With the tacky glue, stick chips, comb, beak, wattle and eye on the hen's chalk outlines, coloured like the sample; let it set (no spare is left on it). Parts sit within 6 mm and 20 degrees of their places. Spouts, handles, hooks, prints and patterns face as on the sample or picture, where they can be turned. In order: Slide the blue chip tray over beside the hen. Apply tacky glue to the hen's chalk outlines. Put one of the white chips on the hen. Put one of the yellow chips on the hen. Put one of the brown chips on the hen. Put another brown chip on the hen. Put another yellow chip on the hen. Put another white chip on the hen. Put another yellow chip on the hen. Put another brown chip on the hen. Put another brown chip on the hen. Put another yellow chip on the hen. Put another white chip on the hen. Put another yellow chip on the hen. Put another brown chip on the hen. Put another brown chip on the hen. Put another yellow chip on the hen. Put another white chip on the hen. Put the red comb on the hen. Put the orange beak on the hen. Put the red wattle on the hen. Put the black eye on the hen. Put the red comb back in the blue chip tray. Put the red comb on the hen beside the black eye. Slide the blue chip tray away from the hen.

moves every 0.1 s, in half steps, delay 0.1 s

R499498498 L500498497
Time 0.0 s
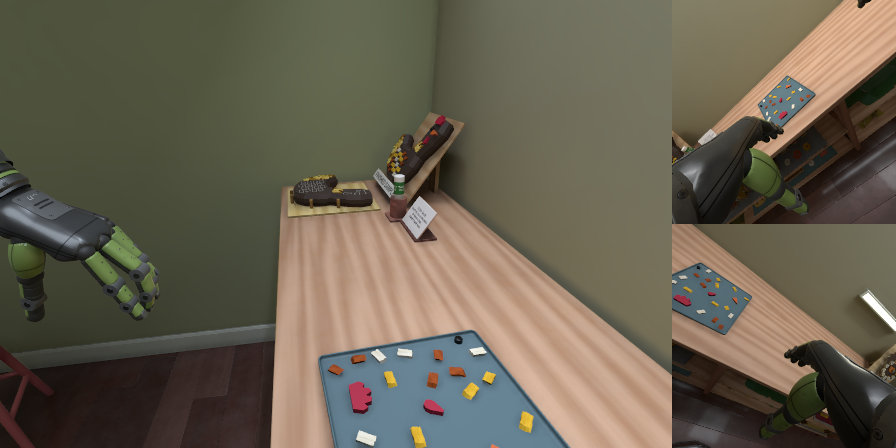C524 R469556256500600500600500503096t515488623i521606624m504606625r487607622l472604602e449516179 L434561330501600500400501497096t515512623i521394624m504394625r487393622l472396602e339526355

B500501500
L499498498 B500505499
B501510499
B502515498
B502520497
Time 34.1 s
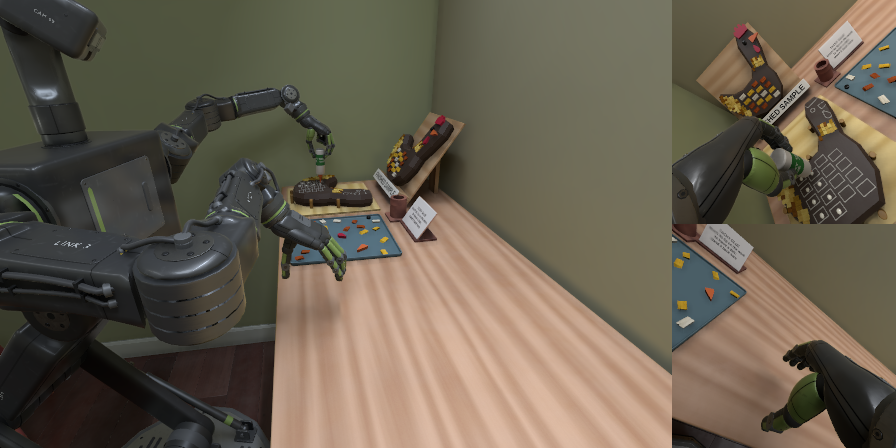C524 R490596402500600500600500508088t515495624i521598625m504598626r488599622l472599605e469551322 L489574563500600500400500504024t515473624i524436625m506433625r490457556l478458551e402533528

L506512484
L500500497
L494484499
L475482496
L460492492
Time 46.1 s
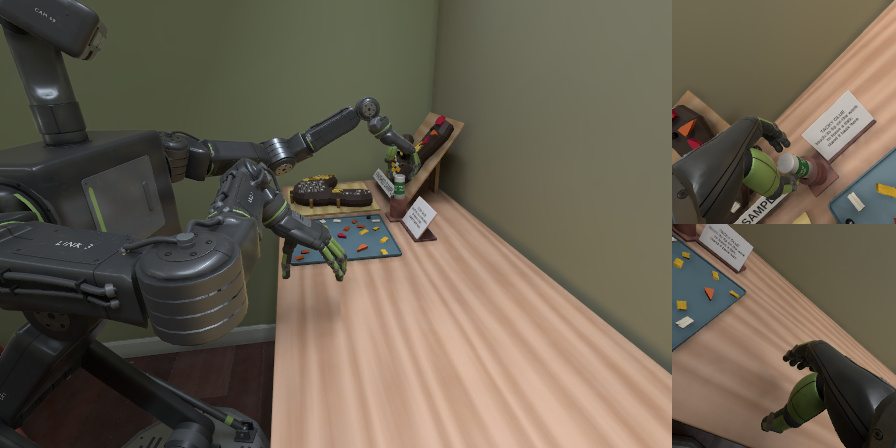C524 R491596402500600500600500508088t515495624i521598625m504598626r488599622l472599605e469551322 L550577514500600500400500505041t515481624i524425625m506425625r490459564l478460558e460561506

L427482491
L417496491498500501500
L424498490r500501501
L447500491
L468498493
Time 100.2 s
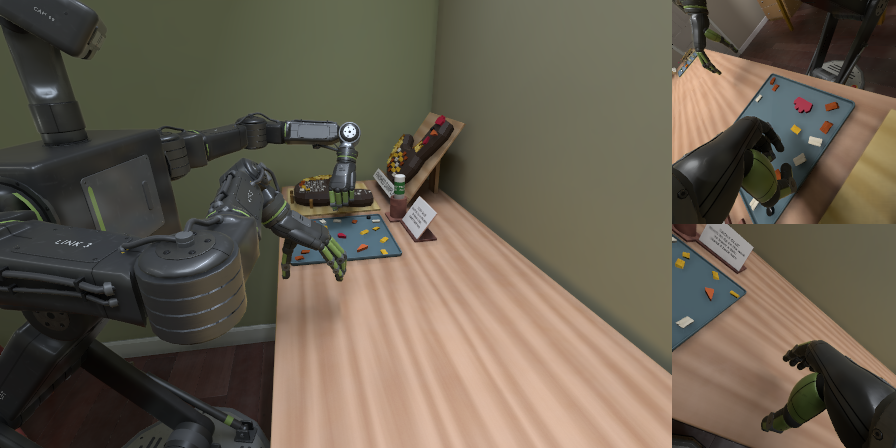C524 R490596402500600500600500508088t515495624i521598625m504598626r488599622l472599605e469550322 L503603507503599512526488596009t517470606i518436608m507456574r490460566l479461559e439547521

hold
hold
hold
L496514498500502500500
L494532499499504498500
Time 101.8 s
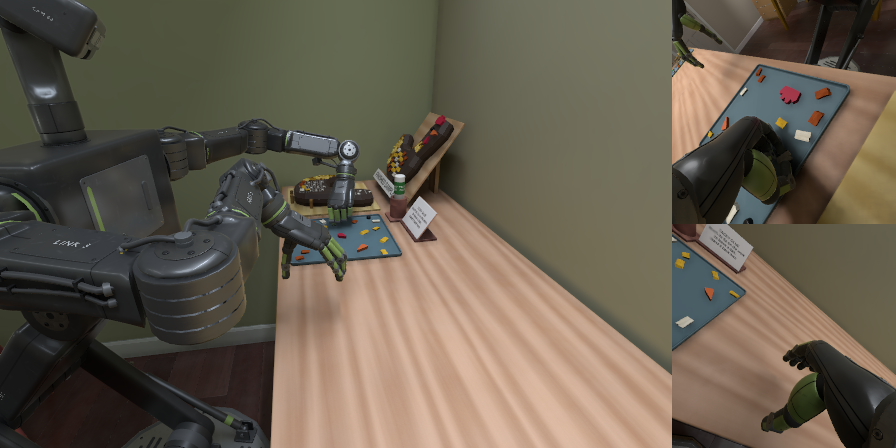C524 R490596402500600500600500508088t515495624i521598625m504598626r488599622l472599605e469550322 L503616507504599512529488595003t517466607i518441608m507456574r490460566l479461559e440550521

L497500500
L496484501500498500500t500496498i500503499m500500497r500500497l501500497
L495466506502492499500t500497499m500500497r500500497
L488446521502474499500i500504499m500500497r500500497l501499498
L478434541502452499500t500497499m500500497r500500497l500500498
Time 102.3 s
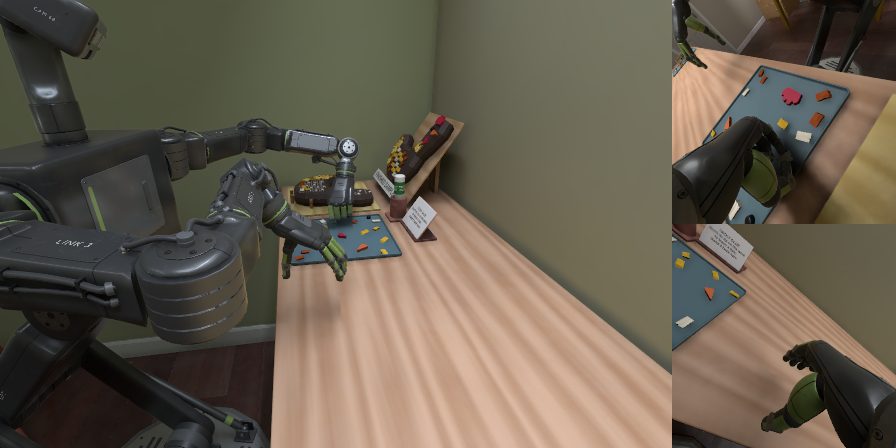C524 R491596402500600500600500508088t515495624i521598625m504598626r488599622l472599605e469550322 L502612509503599512524487596003t518466606i518441607m507456569r490460562l479461556e436549522

L469434557502434499500m500500497r500500497l500500498
L467440568502424499500
L467460571502420499500i501504498m500500497r500499498l500499498
L465482572502420499500
L464494573503420500500e425508509
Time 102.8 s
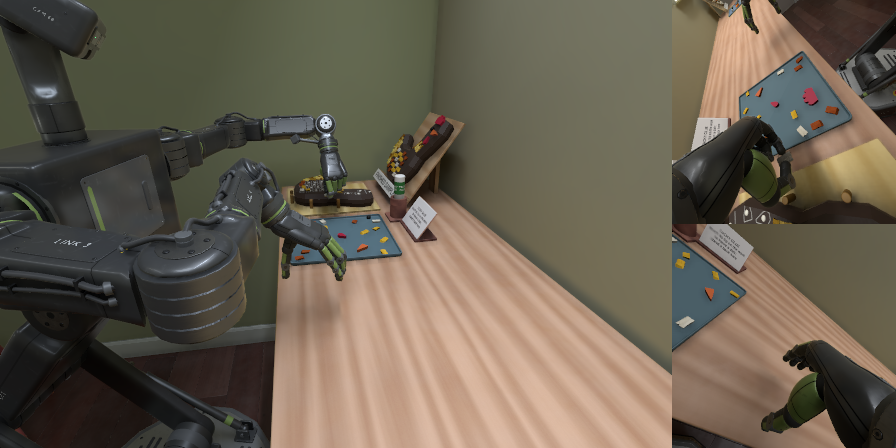C524 R490596402500600500600500508088t515495624i521598625m504598626r488599622l472599605e469550322 L493598526495599512459487590003t518467606i518441608m507456565r490460559l479460553e416547528

Re499504506 L462498571503420500500m500499500r500499499l500499499e430512506
L465498572503420500500e437508501
L465496572502420499500e443504496
L464498570503422500500r499498499
L466498566503424500500
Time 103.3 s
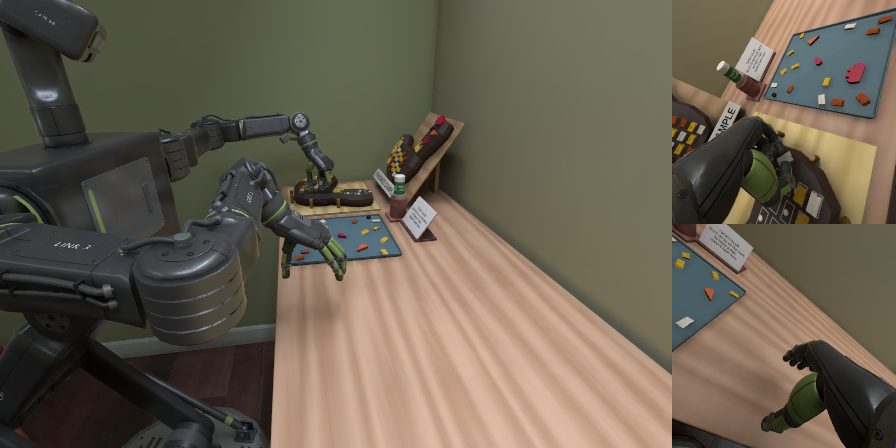C524 R490596402500600500600500508088t515495624i521598625m504598626r488599622l472599605e469551322 L484598544487599506411486544004t518467606i519441608m507455565r490459558l478459552e402549529

L472498557502436499500
L477498546502450499500
L485500530503466500500
L492504516501480502500
L495502506500490500500
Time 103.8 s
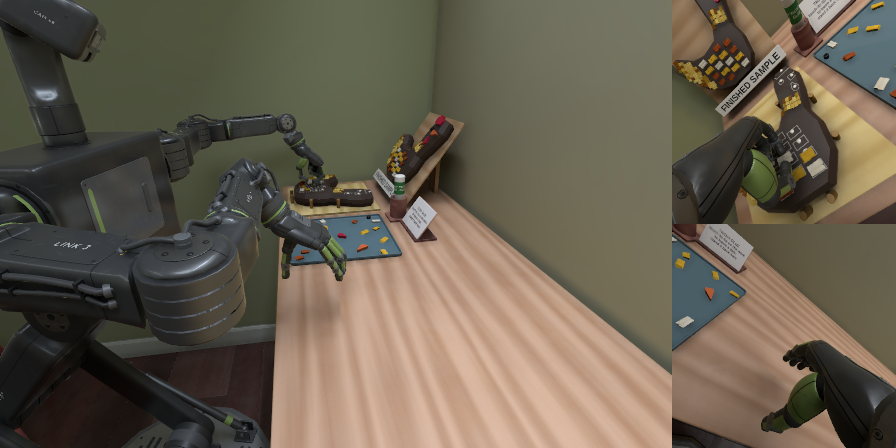C524 R490596402500600500600500508088t515495624i521598625m504598626r488599622l472599605e469551322 L477598559485599499401485492004t518467606i519441608m507455565r490457557l478459552e393548528

hold
hold
hold
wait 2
L502498496
hold
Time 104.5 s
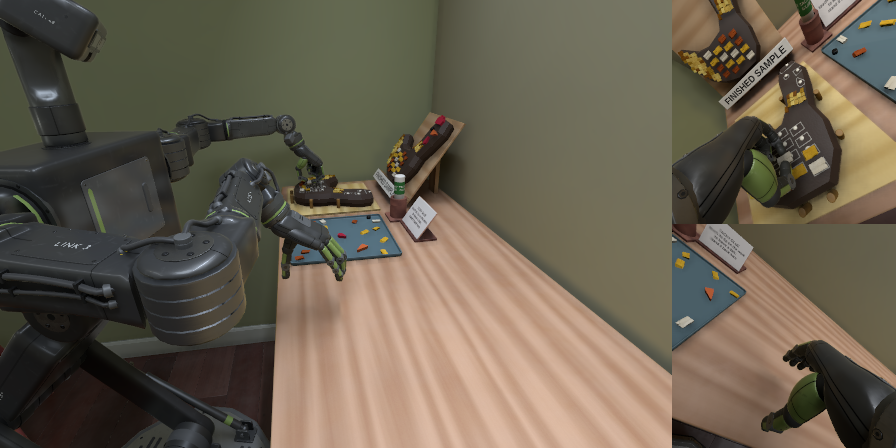C524 R490596402500600500600500508088t515495624i521598625m504598626r488599622l472599605e469551322 L477599560485599498402485487004t518467606i519441608m507455565r490457557l478459552e393547528

hold
L498496497
hold
L499498498
L499510498
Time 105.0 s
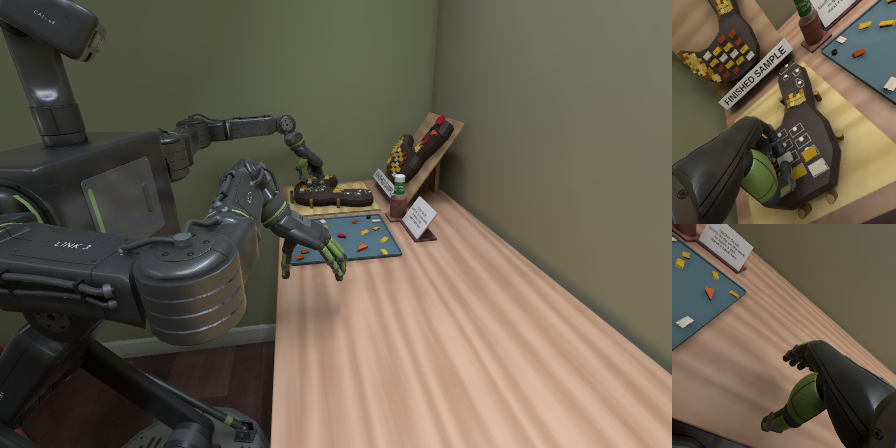C524 R490596402500600500600500508088t515495624i521598625m504598626r488599622l472599605e469551322 L477599559485599498402485487004t518467606i519441608m507455565r490457557l478459552e393547528

L499520496
L499518496
L498510497t500498499
L498504497t500499500i500501499
L498500497501500502500t500501500i500499500
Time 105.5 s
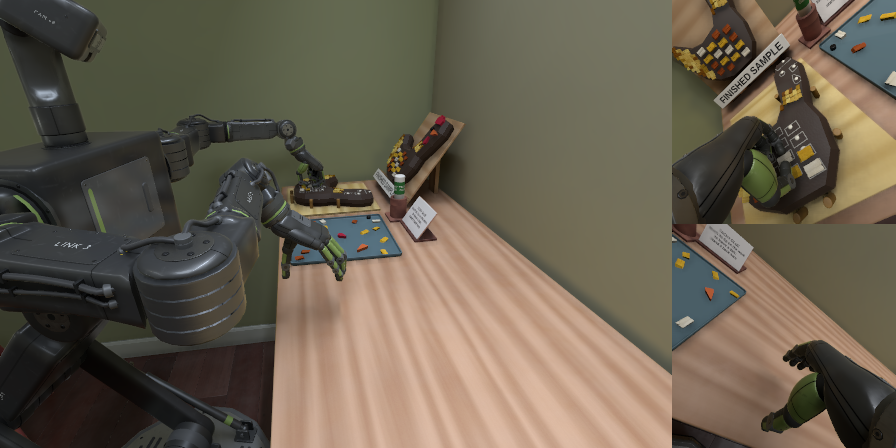C524 R490596402500600500600500508088t515495624i521598625m504598626r488599622l472599605e469551322 L477603559485599498402485487004t518467606i519442608m507455565r490457557l478459552e393547528

Lt500503500i500497500
hold
L499498498
L499496498
L501486494
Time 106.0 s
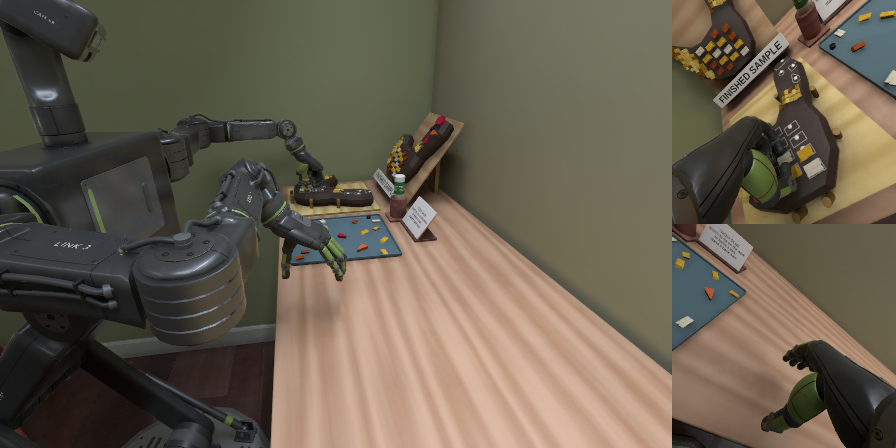C524 R490596402500600500600500508088t515495624i521598625m504598626r488599622l472599605e469551322 L477603559484599499402484487007t518469606i519439608m507455565r490457557l478459552e393547528

L505474487t500503500i499497500
L520474459500498497500t500501500i499497500m500501504r500502503l500502502
L535482426499496496500m500500506r500502504l501502503e504502502
L548490402501498494500m499500506r501503504l501501505e512504503
L554496390501498494500m499500505r500501506l501500504e525500504
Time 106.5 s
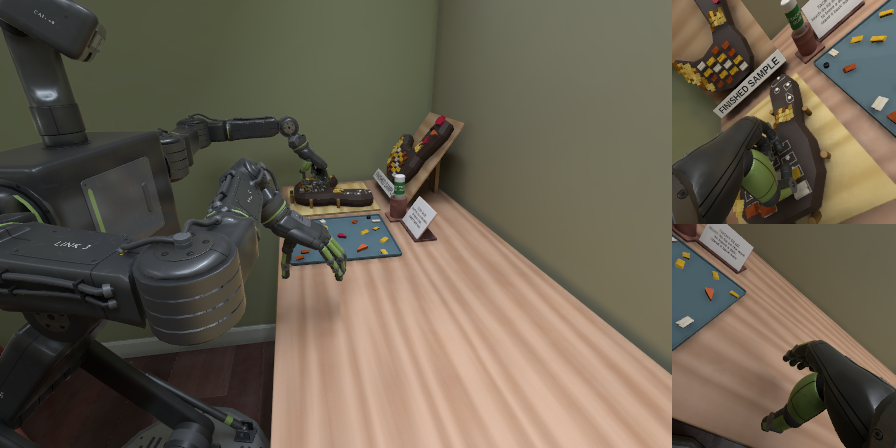C524 R490596402500600500600500508088t515495624i521598625m504598626r488599622l472599605e469551322 L483599548486599498402486486010t518470606i518436608m507456569r490459560l478461554e393547528

L556500386501496494500m500501504l500500503e535498504
L556502386501496494500m500501503
L553502386501496494500l500500502
L555502384499496496500r500500501
L556502386499496496500
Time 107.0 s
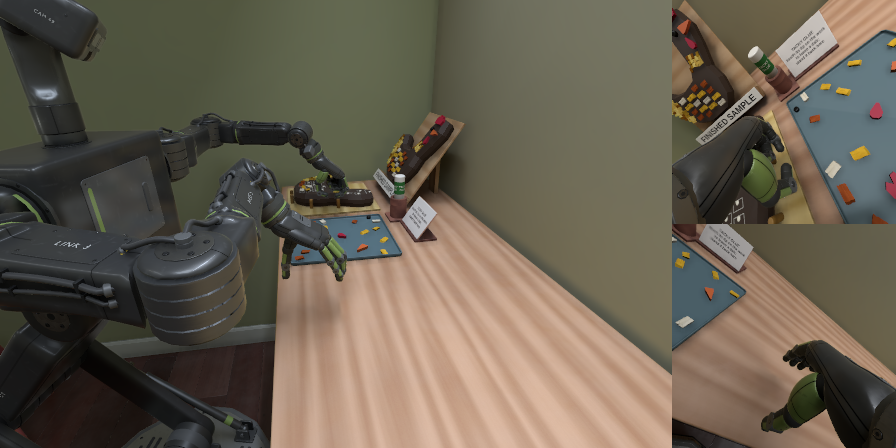C524 R490596402500600500600500508088t515495624i521598625m504598626r488599622l472599605e469551322 L500600514490600499402490482009t518470606i518436608m506457574r490460565l478461559e408547529

L554504387500496493500
L553504386500496493500
L553502386501496494500
L553502386501496494500e604506470
L554502387501496494500e604500460
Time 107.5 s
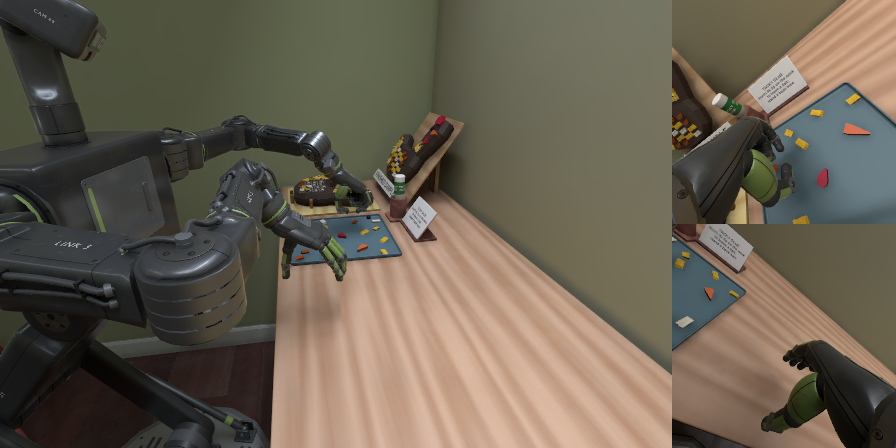C524 R491596402500600500600500508088t515495624i521598625m504598626r488599622l472599605e469551322 L516602483495600499402495479009t518470606i518436608m506457574r490460566l478461559e433549524

L552502391501496494500
L548502399501496494500
L539502413501496494500
L530500432
L519500454500500497500
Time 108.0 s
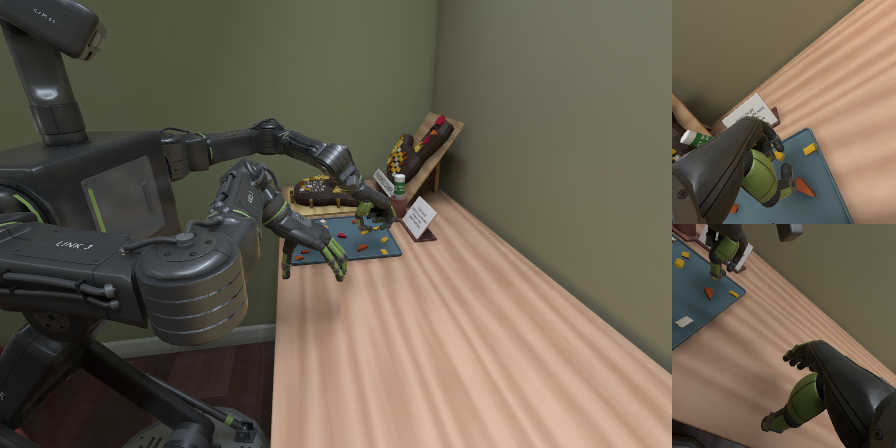C524 R491596402500600500600500508088t515495624i521598625m504598626r488599622l472599605e469550322 L529603458499600500403499475009t518470606i518436608m506457574r490460566l478461559e456550510

L510498473500500497500
L503498488
hold
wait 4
L497496500
hold
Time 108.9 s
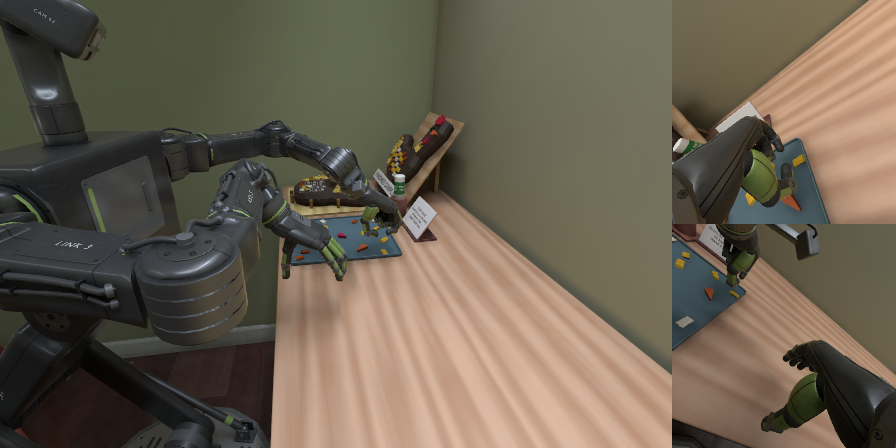C524 R490596402500600500600500508088t515495624i521598625m504598626r488599622l472599605e469550322 L531603455500600500403500475009t518470606i518436608m506457574r490460566l478461559e459551508

hold
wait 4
L500514500500502500500
L503532500500504500500
L504546499500506500500
L504548499502506499500
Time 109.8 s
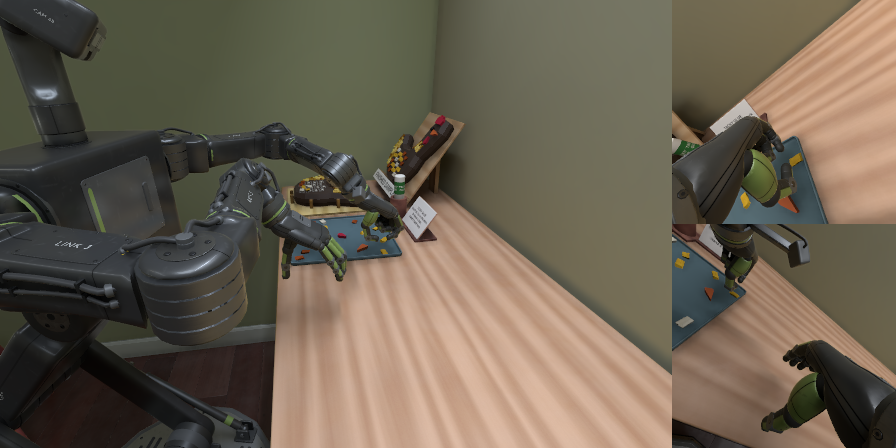C524 R490596402500600500600500508088t515495624i521598625m504598626r488599622l472599605e469550322 L531608455500600500403499477009t518470606i518436608m506457574r490460566l478461559e458552508

L502538499500504500500
L499524498
L497514500e502500499
L497506500t500495500i501505500
L499500498
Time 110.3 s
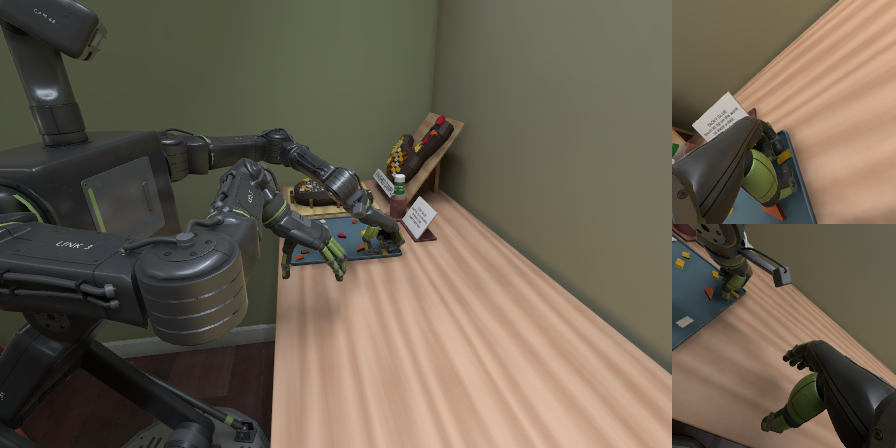C524 R490596402500600500600500508088t515495624i521598625m504598626r488599622l472599605e469551322 L532616455500600500402499479008t518470606i518436608m506457574r490460566l478461559e459555507

Li501505500
Li500505500
Lt500501499i500502499
Lt500499498i500503498m500500497r500500497l501500498
L497498500
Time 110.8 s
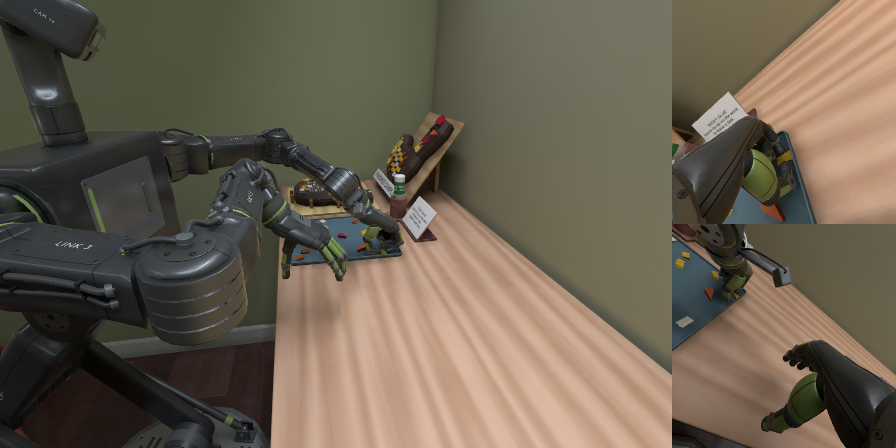C524 R490596402500600500600500508088t515495624i521598625m504598626r488599622l472599605e469550322 L532617455500600500402500479004t518467606i518441607m506457573r490460565l479461559e459555507

L497486502t500496499i500503499m500500497r500500497l501500497
L494472509m500500497r500500497
L482470530i501504499m500500497r500500497l500500498
L466476559500502503500m500500497r500500497l500500498
L455476584i501504498m500500497r500499497l500500498
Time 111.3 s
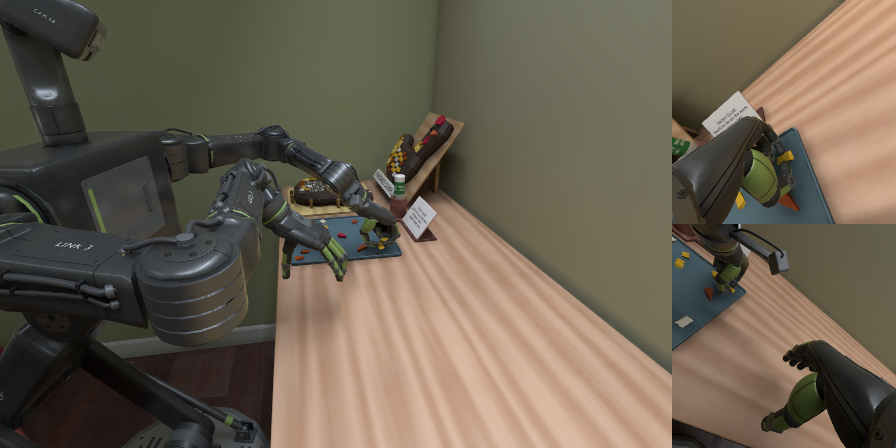C524 R491596402500600500600500508088t515495624i521598625m504598626r488599622l472599605e469550322 L528612462499600500402499480003t518467606i519441608m506457568r490460561l479460555e452553513

L446474600498502504500
L444474607499502506500t500496498m500499497l500499498
L444474607499502506500
L444472607499502506500r500499499
L444474607499502506500
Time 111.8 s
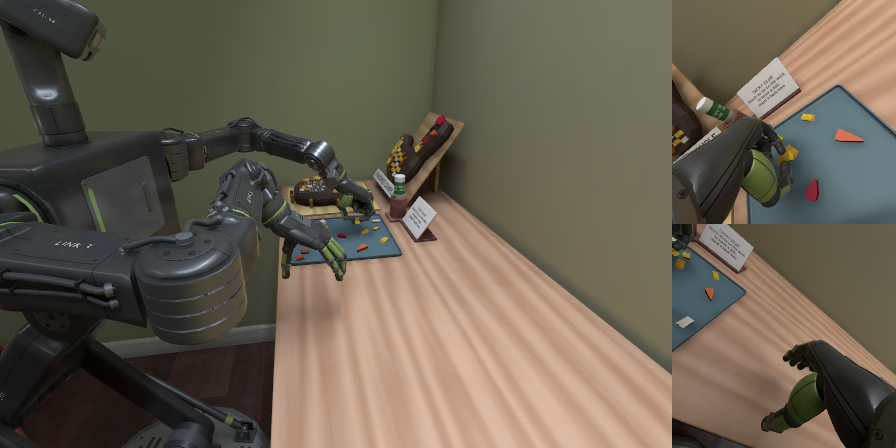C524 R490596402500600500600500508088t515495624i521598625m504598626r488599622l472599605e469551322 L513605491495600499402495482003t517466606i519441608m506456565r490459558l478459553e426549526

L444474607499502506500
L444474607501502504500t501496499r500499499l500499499
L444476607501502504500
Re498500501 L443478605500502507500e432500502
L442482608500502507500e443506499
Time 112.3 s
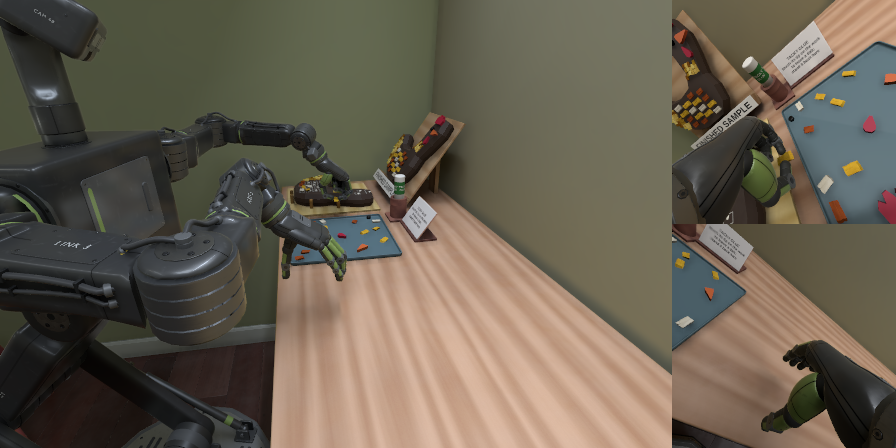C524 R490596402500600500600500508088t515495624i521598625m504598626r488599622l472599605e469551322 L499600518492600499402491484003t518466606i519441608m506456565r490458557l478459552e407546529

L442488608499502506500
L440496609499502506500
L444496607501502504500
L446496603501502504500
L448496596501502504500
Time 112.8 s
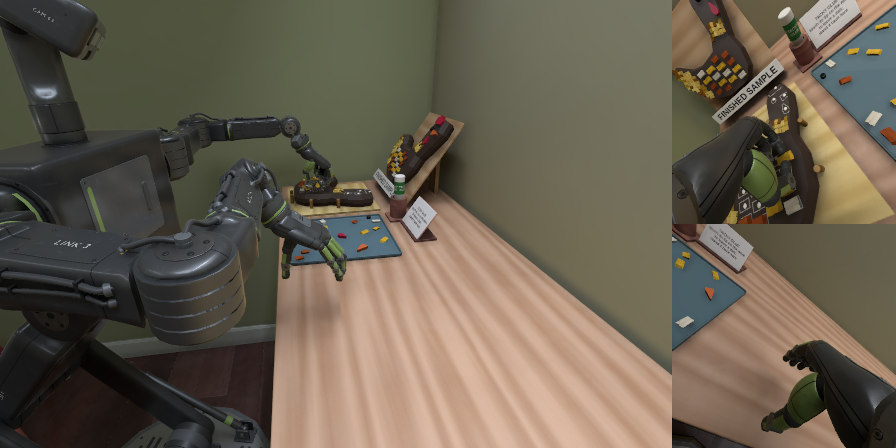C524 R490596402500600500600500508088t515495624i521598625m504598626r488599622l472599605e469551322 L482598551487599497402487486003t518466606i519441608m506456565r490458557l478458552e393547528

L457498580501502504500e498506501
L465500562502502503500e506508501
L478502541502502503500e506504501
L486502522e506500501
L494500509e507500500
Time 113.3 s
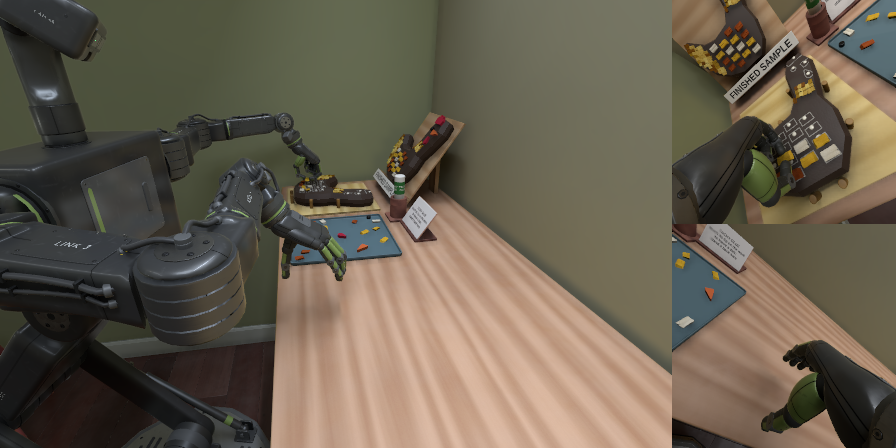C524 R490596402500600500600500508088t515495624i521598625m504598626r488599622l472599605e469551322 L474599566484599498402484487003t518466606i519441608m506456565r490458557l478458552e394548528

Le502500499
hold
hold
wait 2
L499512498
L500524497
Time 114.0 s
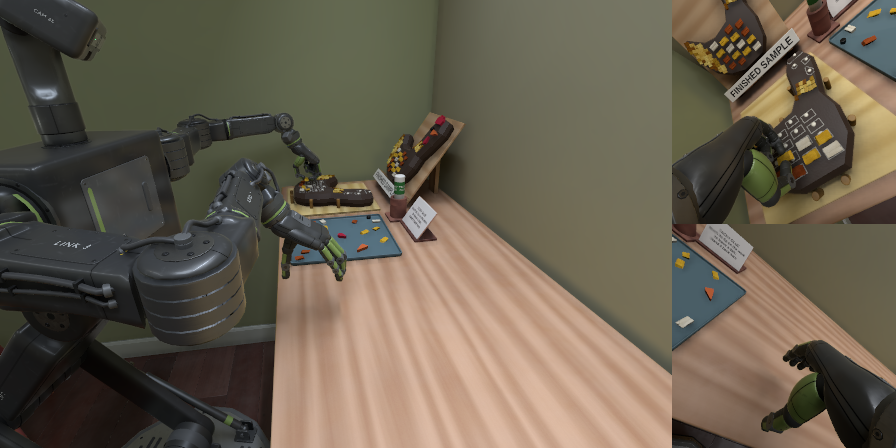C524 R490596402500600500600500508088t515495624i521598625m504598626r488599622l472599605e469551322 L474600567484599498402484487003t518466606i519441608m506456565r490458557l478458552e394548528

L500520497499500498500
L499512498t500497499i500503499
L499504498500500500500t500499500i500501500
Lt500501500i500499500
Lt500503501i500497500
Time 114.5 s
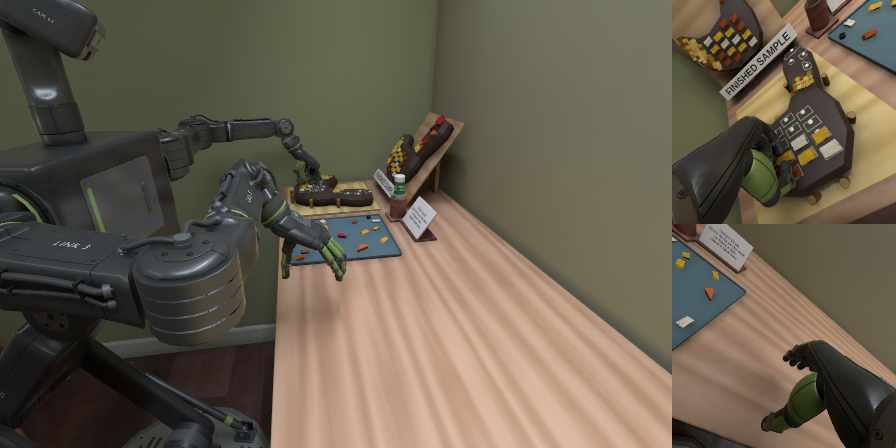C524 R490596402500600500600500508088t515495624i521598625m504598626r488599622l472599605e469551322 L474603567485599498402485487003t518467606i518441608m506456565r490458557l478458552e394548528

hold
Lt500502500
L498498497
L499486496t501502501
L505474489500502500500t500504501i499497501
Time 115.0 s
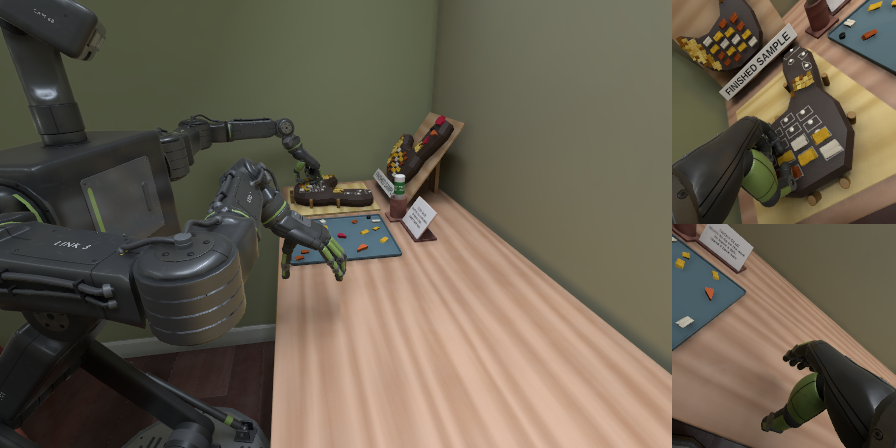C524 R490596402500600500600500508088t515495624i521598625m504598626r488599622l472599605e469551322 L474602567485599498402484487007t518469606i518439608m506456565r490458557l478458552e394548528

L522474462500508497500t500502500i500497500m500501503r500500502l500501502
L539482435501512494500m500500506l501502503
L555490412500514493500i500499500m500500506r500501506l500501502
L563496399500516493500m500500506r500501504l501502503
L566498393500518493500r500500504l501502503
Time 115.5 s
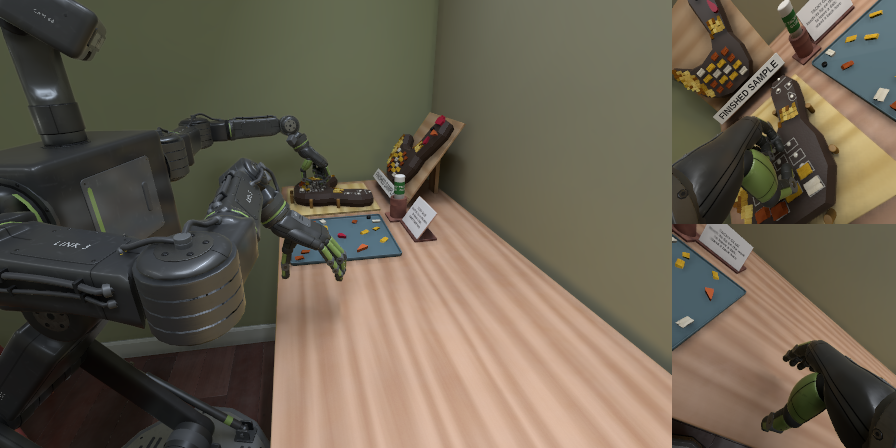C524 R490596402500600500600500508088t515495624i521598625m504598626r488599622l472599605e469551322 L486599549489599500401489498010t518471606i518436608m506456571r490459562l478460555e396547528

L566498393499520491500m500500503r500500502
L568502392499520491500r500500502l500500502
L566506393499518491500
L563510399499518491500r500500502
L556510406498516494500r500501501l500500501
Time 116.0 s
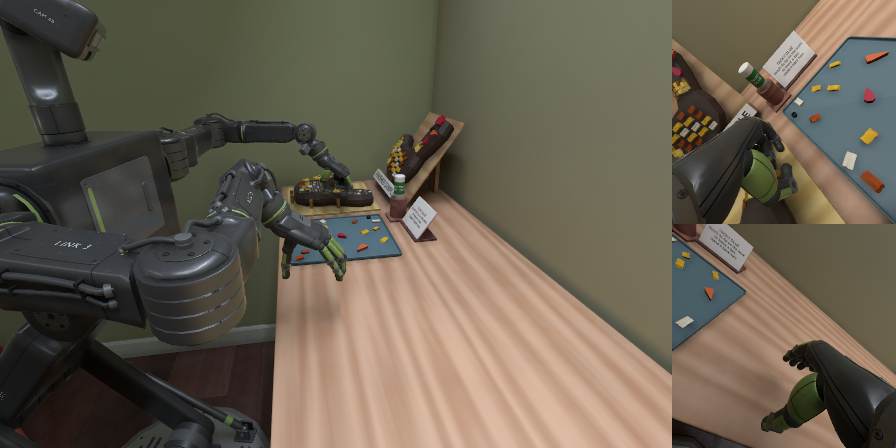C524 R490596402500600500600500508088t515495624i521598625m504598626r488599622l472599605e469551322 L505601520496600501401496516010t518471606i518436608m506456574r490459565l479462558e409547529

L547508422498514494500
L537506439498512494500l500499501
L523504456
L511500475500504497500
L505496489
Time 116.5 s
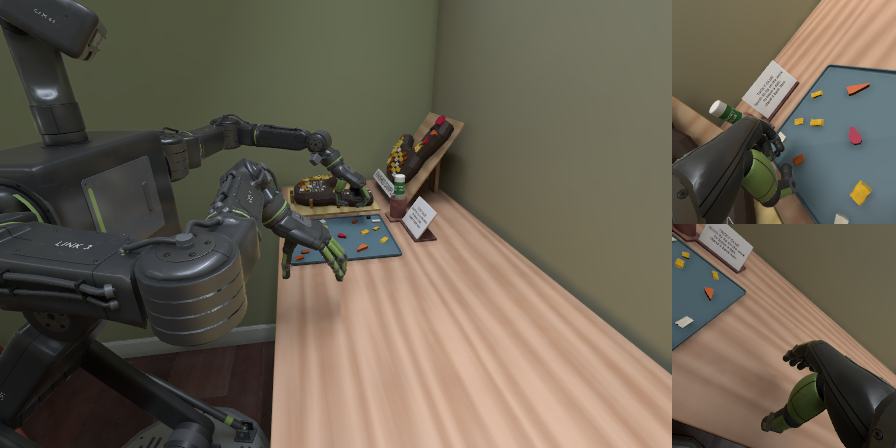C524 R491596402500600500600500508088t515495624i521598625m504598626r488599622l472599605e469551322 L514603506499600500403499524010t518471606i518436608m506456574r490460566l478461559e418548528

L499496496
hold
L499498498
hold
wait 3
L498514501500496500500
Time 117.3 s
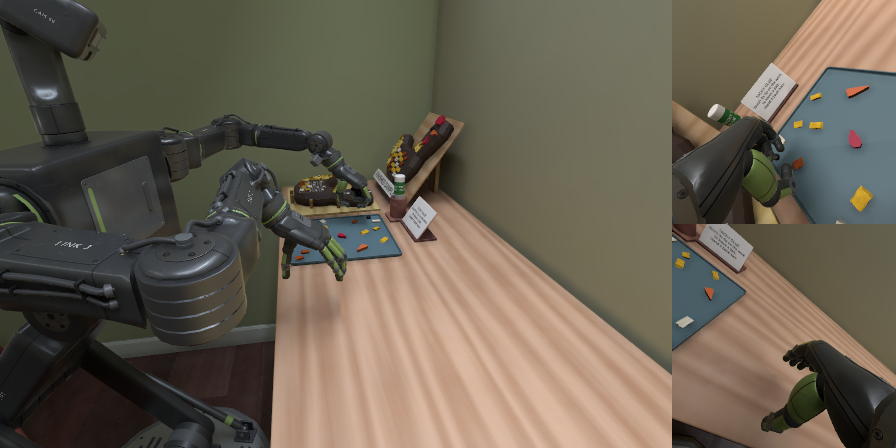C524 R490596402500600500600500508088t515495624i521598625m504598626r488599622l472599605e469551322 L515603505500600500403500525010t518471606i518436608m506456574r490460566l478461559e419548528

L501532504500494500500
L501544504500494500500
L500548503500494500500
L498538501
L497526500
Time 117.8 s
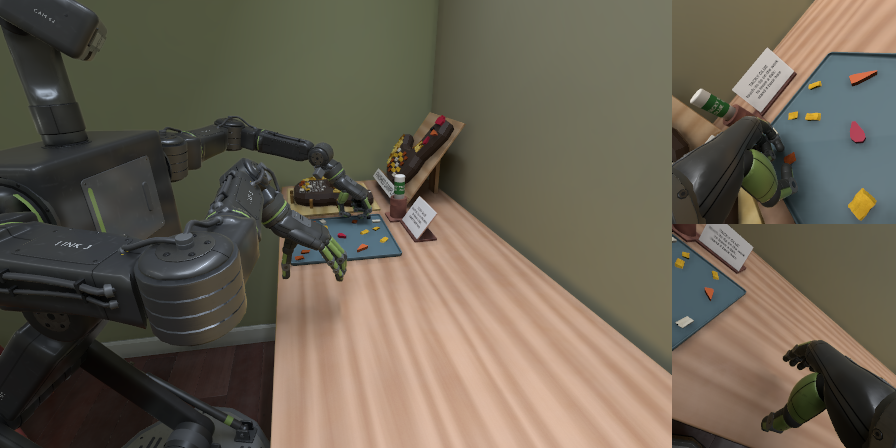C524 R491596402500600500600500508088t515495624i521598625m504598626r488599622l472599605e469551322 L516614506499600500402500520010t518471606i518436608m506456574r490460566l478461559e421549527

L499514498
L499506498t499495500i500505500
Li500505500
L496502498i500505500
Lt500498500i500505500
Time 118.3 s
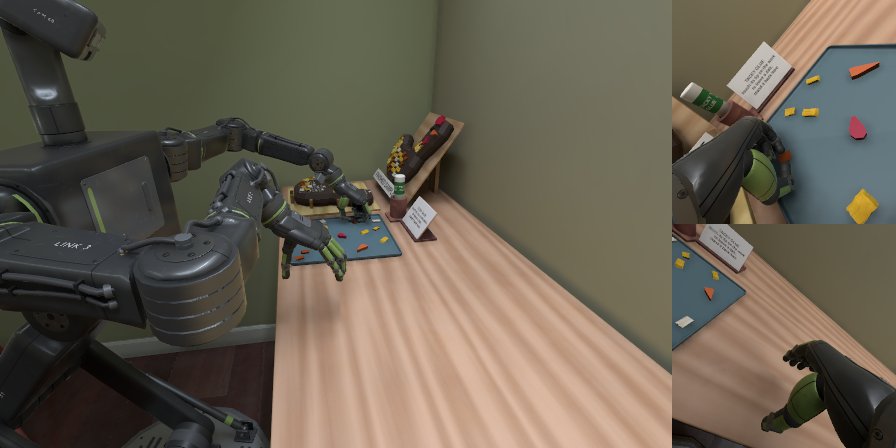C524 R490596402500600500600500508088t515495624i521598625m504598626r488599622l472599605e469551322 L516616506500600500402500520004t517467606i518440608m506456574r490460566l478461559e421549527

Lt500502499i500501499
Lt501499498i501503498m500500498r500499498l501500498
L494500499m500500497r500500497
L496486501t501497499m500500497l501500497
L492468506500498500500i500503500m500500497r500500497
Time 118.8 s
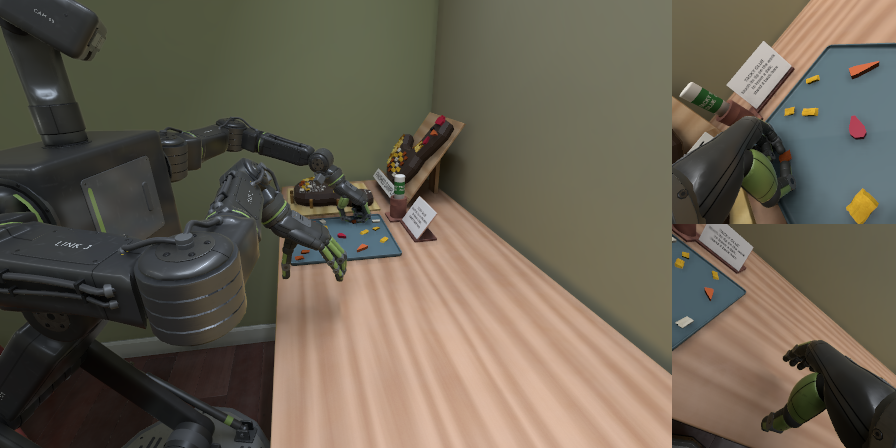C524 R491596402500600500600500508088t515495624i521598625m504598626r488599622l472599605e469551322 L515616507500600500402500520003t518467605i519441607m506456572r491460563l479461557e421549527

L476452522501496502500m500500497r500500497l500500498
L457442543501494504500t499497499i500504499m500500497l500500498
Re498500504 L443434561501490504500m500500497r499500497l500500498e436496507
L435434571501488504500e431500507
L433454582499488506500t500497499i501505498m500500497r500499498l500499498e438502503
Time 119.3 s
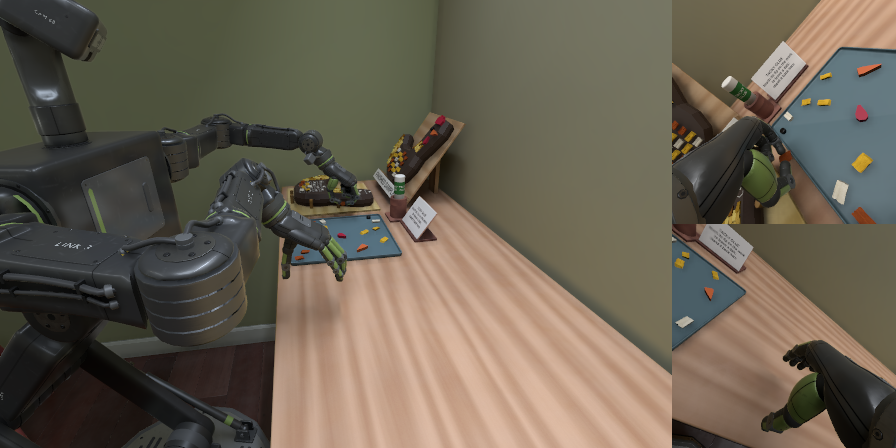C524 R490596402500600500600500508088t515495624i521598625m504598626r488599622l472599605e469551322 L503601520497600500401497513003t517466606i518441608m506456567r490460559l479460554e407548529

L436476595500488507500e450500502
L441492604501486509500e462500498
L447496607501486509500m500499499r499499499l500499499e476500497
L450498609501486509500e489502498
L452498608500484507500e496502498
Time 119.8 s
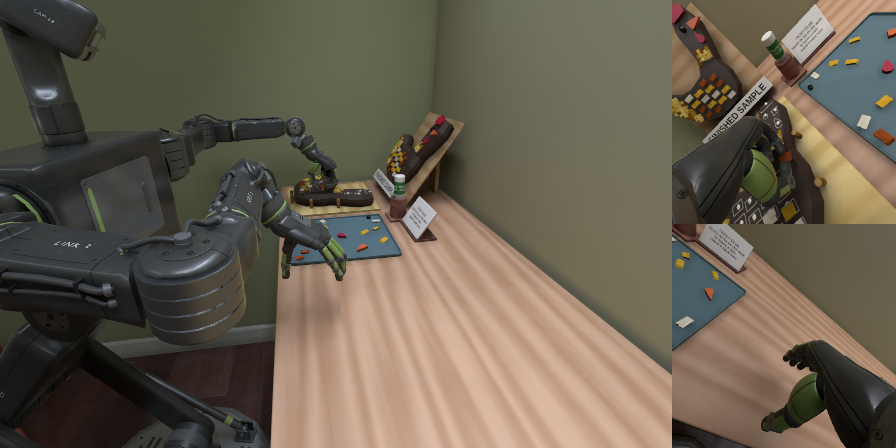C524 R490596402500600500600500508088t515495624i521598625m504598626r488599622l472599605e469551322 L489598545491600499400491502003t517467606i518441608m506456565r490459558l478459552e398548529

L455496601500484507500e506502501
L457496595502488506500
L464498577502490506500
L470500561502492506500
L479500540502494503500
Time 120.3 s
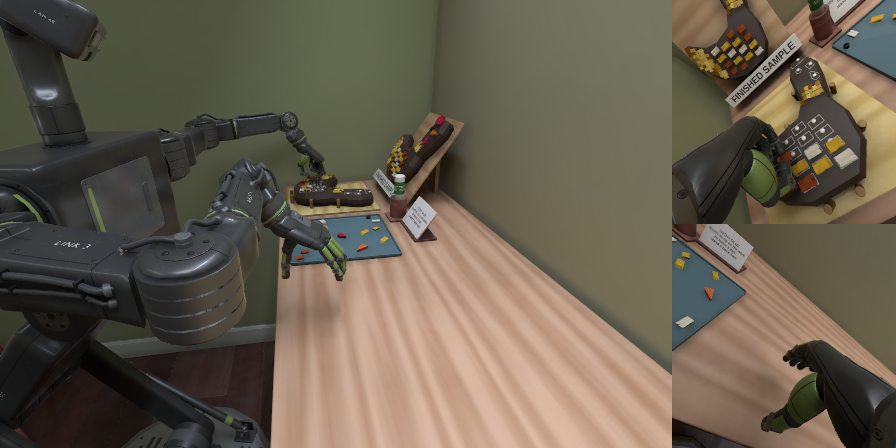C524 R490596402500600500600500508088t515495624i521598625m504598626r488599622l472599605e469551322 L477599572485599497402485489004t517467606i518441608m506455564r490459557l478459552e400548529

L488502521
L493500507
hold
hold
L499498498
L499500498
